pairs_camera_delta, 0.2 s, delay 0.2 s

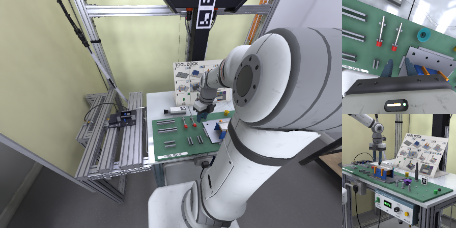R 167 24 638, 1 72 69, 84 -38 38, 34. Camera 562, 0 -72 -69

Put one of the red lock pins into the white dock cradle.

position x=-23 y=+18 z=+26 rotation rx=+0.4 ry=+13.5 rz=+14.0
